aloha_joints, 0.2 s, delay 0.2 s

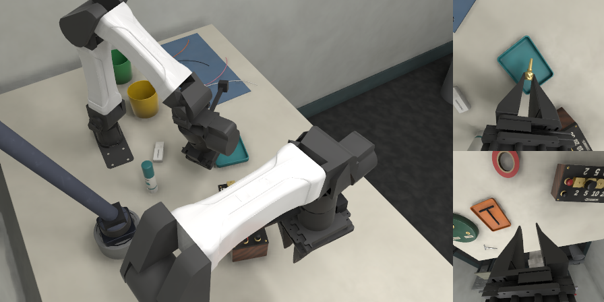R joints 12 -11 105 79 92 13, 261 -251 157, 13 -1 -99, 1 100 0, 28. L joints 57 6 121 51 113 -91, 307 118 56, 35 19 -92, 53 -84 3, 14. Camera 14 -513 831, 28 59 -76, 90 -44 -1
[0.993, 0.105, 2.108, 0.896, 1.977, -1.586, 0.19, 0.217, -0.188, 1.836, 1.372, 1.603, 0.222, 0.38]

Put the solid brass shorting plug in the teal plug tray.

[0.996, 0.112, 2.122, 0.874, 1.988, -1.590, 0.06, 0.210, -0.192, 1.836, 1.372, 1.600, 0.218, 0.38]
